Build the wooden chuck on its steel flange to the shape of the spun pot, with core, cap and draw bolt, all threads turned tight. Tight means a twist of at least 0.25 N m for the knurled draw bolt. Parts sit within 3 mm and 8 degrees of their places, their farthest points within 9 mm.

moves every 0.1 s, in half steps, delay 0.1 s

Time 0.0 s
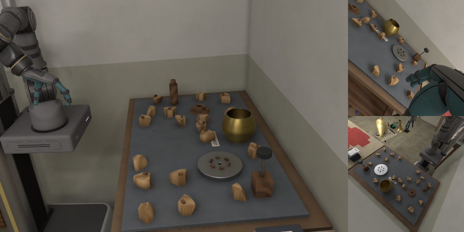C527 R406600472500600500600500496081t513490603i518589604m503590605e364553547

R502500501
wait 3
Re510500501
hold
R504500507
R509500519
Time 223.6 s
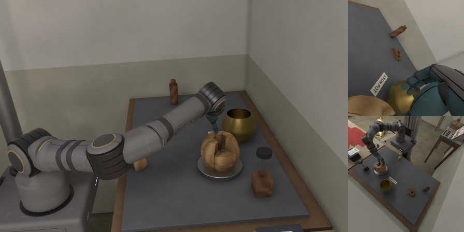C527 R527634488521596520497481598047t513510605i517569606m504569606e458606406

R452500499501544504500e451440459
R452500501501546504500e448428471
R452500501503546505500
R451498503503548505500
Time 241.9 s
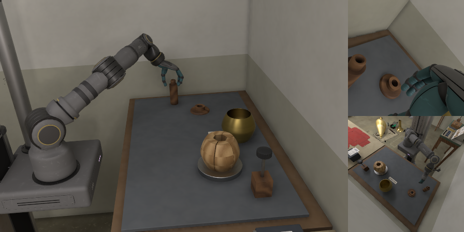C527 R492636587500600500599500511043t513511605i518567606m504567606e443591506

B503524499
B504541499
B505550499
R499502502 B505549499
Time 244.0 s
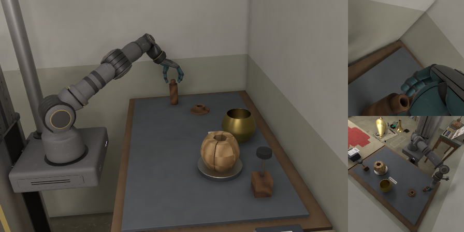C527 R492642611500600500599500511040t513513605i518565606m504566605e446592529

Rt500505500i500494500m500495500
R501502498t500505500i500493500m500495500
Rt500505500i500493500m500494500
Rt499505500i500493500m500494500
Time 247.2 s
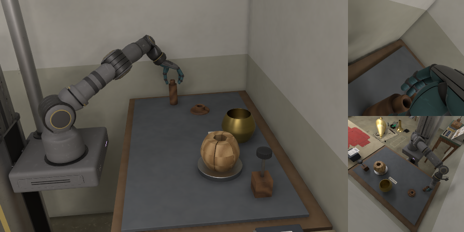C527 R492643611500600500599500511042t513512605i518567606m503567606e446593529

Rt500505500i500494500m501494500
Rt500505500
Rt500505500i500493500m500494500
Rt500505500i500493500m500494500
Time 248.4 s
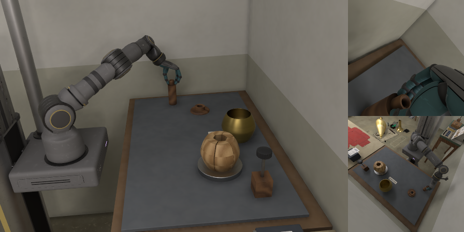C527 R492643610500600500599499511021t512520604i518553606m504553605e446592528

Rt501506499
Rt501507499i500491497
Rt501506499i500492498
hold
Ri499493498
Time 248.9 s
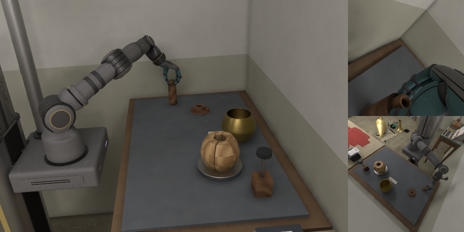C527 R492643610500600500599500511020t513520605i518553606m504552605e446592528

R501498498
R501492498
R501482496
R502462492t500508499i500493498m500498500
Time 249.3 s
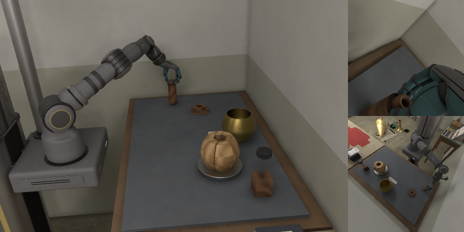C527 R492643610500600500599500511019t513521605i518552606m504552605e446592528

R505442483t500509498i500493498m500497499
R510420465500502500500t501510498
R517404447t501511497i499492497m500496498e501460459
R523398427499504502500t502513497i499491497
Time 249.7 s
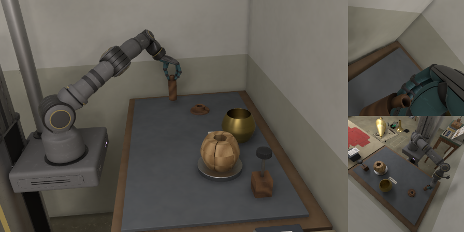C527 R492635608500600500599499510018t512522605i518551606m504552605e445588526

R527398412499506502500t502514496i499490496
R530408401500506500500t502515496m500496499
R533420391500506500500i499490497
R535436383500506500500e495454409
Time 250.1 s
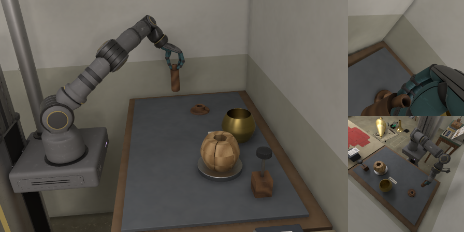C527 R496618595500600500600500508017t512522605i518551605m503552605e445580516

R537450377500508500500m500496498e491462406
R539468372500508500500e489468406
R541482370500508500500e483472408
R540494368499508502500e478476410
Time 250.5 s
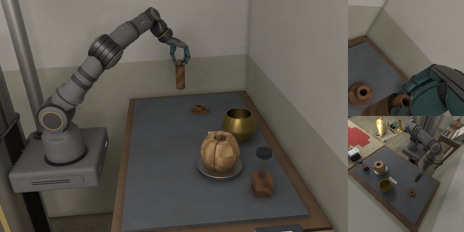C527 R503609575501600501600499504017t512522605i518551606m503552605e444572500

R541498370499508502500e476480416
R540500368498508501500e473486420
R541500370498508499500e473492426
R540500368498508499500e473496428
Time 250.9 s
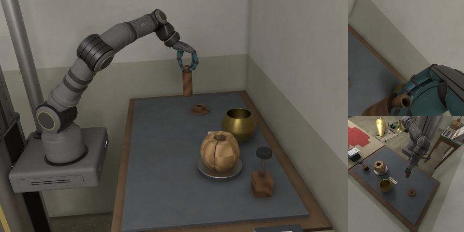C527 R509608553500600501600500499017t512522605i518551606m503551604e440569485

R539498370500508500500e475500433
R539498370500508500500e476504437
R541498370500508500500e479508442
R541500370500508500500e482512445
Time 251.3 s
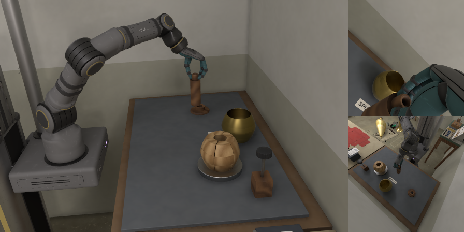C527 R516608531500600500600500495017t512522605i518551606m503551604e435568473

R541500370500508500500e485516450
R539500370500508500500e488518453
R539500370500508500500e491520458
R538498374498508499500e494520461
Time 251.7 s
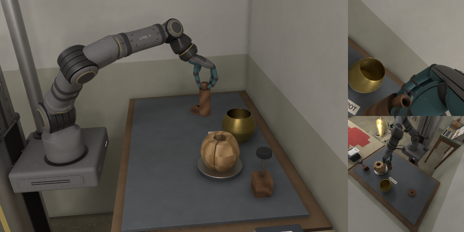C527 R522609512500600500600500491017t512522605i518551606m503551604e432571464

R538500380498508499500e499522466
R533500393498508499500
R528500410500506500500
R521498435500504500500
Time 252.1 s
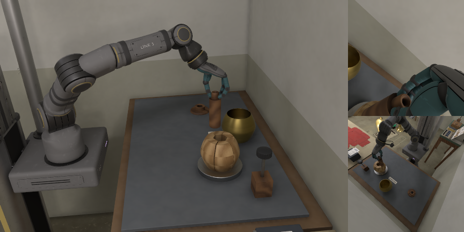C527 R528608490500600500599500486017t512522605i518551606m503551604e432574457

R515500456
R507502477500502500500
R503504490
hold
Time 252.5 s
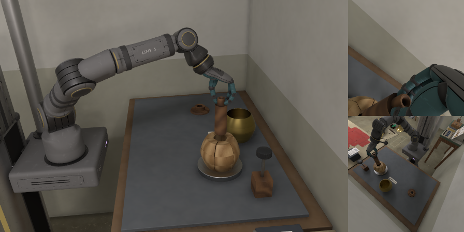C527 R532609479500600500599500484017t512522605i518551606m503551604e432576456

hold
R500500500
hold
hold
hold
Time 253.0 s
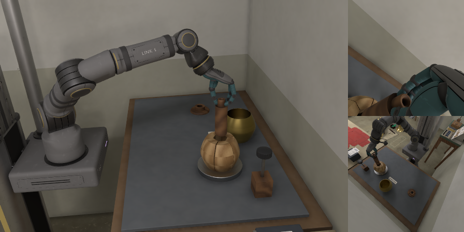C527 R532609479500600500599500483017t512522605i518551606m503551604e432576455

hold
R499500502
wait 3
R500504500
R498508501
